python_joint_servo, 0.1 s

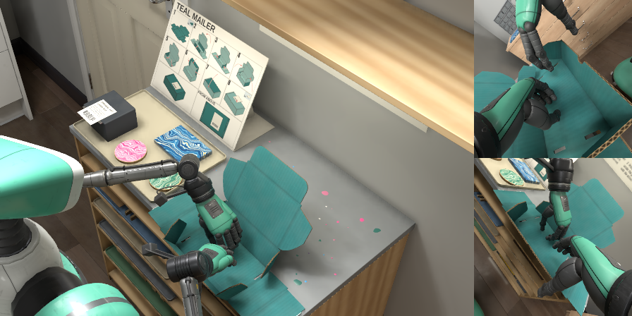R joints 22 36 -44 130 18 -80 35, 396 -55 883, 4 1 -100, 92 40 4, 93, tips 15 -7 124, 21 101 125, 4 101 125, -12 101 122, -27 98 105. L joints 45 24 -46 83 74 -73 -58, 493 32 836, 6 -2 -100, 3 100 -2, 22, tips 16 -33 122, 21 -70 124, 4 -69 124, -12 -73 122, -28 -75 109. Torso joints 284. Base. Camera -103 -717 2083, 47 53 -70, 75 -66 1
right.servo_j([0.388, 0.626, -0.767, 2.275, 0.319, -1.388, 0.604])
right.gripper.move(0.093)
right.move_thumb(0.015, -0.007, 0.124)
right.move_index(0.021, 0.101, 0.125)
right.move_middle(0.004, 0.101, 0.125)
right.move_ring(-0.012, 0.101, 0.122)
right.move_little(-0.027, 0.098, 0.105)
left.servo_j([0.788, 0.425, -0.806, 1.440, 1.286, -1.278, -1.017])
left.gripper.move(0.022)
left.move_thumb(0.016, -0.033, 0.122)
left.move_index(0.021, -0.070, 0.124)
left.move_middle(0.004, -0.069, 0.124)
left.move_ring(-0.012, -0.073, 0.122)
left.move_little(-0.028, -0.075, 0.109)
torso.move(0.284)
base.move(0.000, 0.000, 0.000)

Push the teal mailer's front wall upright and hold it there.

right.servo_j([0.389, 0.600, -0.789, 2.177, 0.319, -1.347, 0.579])
right.move_little(-0.028, 0.101, 0.104)
left.servo_j([0.784, 0.425, -0.812, 1.425, 1.277, -1.274, -1.026])
left.gripper.move(0.028)
left.move_thumb(0.016, -0.026, 0.124)
left.move_index(0.021, -0.069, 0.125)
left.move_middle(0.004, -0.070, 0.125)
left.move_ring(-0.012, -0.073, 0.121)
